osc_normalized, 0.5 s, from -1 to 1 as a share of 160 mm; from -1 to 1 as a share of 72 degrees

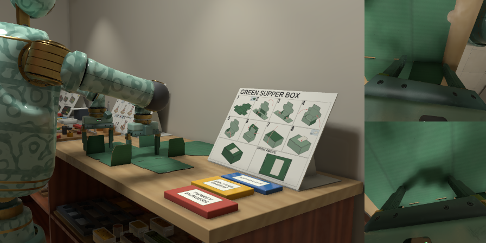R 503 -21 15, 0 0 -100, 100 -4 0, 109. L 391 134 33, 0 0 -100, -98 19 0, 91. Base. Camera -249 -1223 327, 61 78 -13, 79 -62 0

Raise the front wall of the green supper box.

[0.000, 0.000, 0.000, 0.000, 0.000, 0.000, -0.99, 0.200, 0.001, 0.270, -0.003, -0.005, 0.022, -0.64, 0.000, 0.000, 0.000]
